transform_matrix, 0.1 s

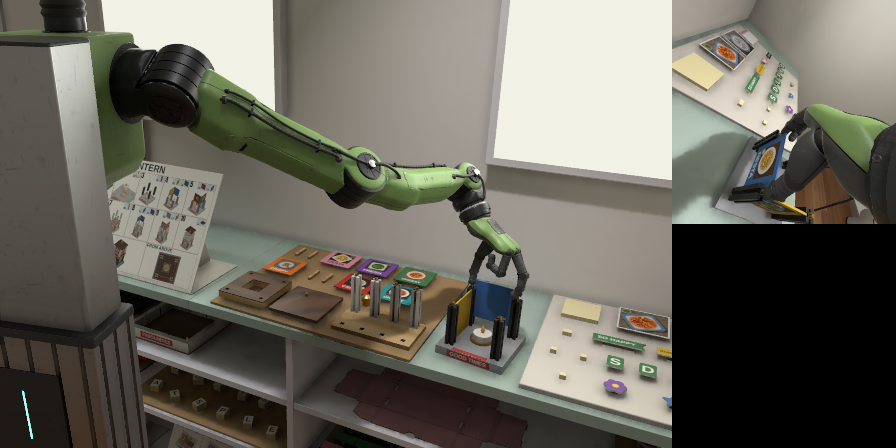R 353 -701 129, -19 6 -98, -45 -89 3, 81, tips 15 -2 124, 24 96 125, 6 93 126, -10 42 59. Base. Camera -830 -626 685, 91 20 -35, 22 -98 1
matrix: 0.874 -0.447 -0.191 0.353 -0.443 -0.894 0.064 -0.701 -0.199 0.028 -0.980 0.129; gripper: 0.081; thumb: 0.015 -0.002 0.124; index: 0.024 0.096 0.125; middle: 0.006 0.093 0.126; ring: -0.010 0.042 0.059
base: 0.000 0.000 0.000

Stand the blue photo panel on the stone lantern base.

matrix: 0.874 -0.448 -0.191 0.353 -0.444 -0.894 0.064 -0.702 -0.199 0.029 -0.979 0.128; gripper: 0.085; thumb: 0.015 -0.004 0.124; index: 0.024 0.098 0.125; middle: 0.006 0.096 0.126
base: 0.000 0.000 -0.001
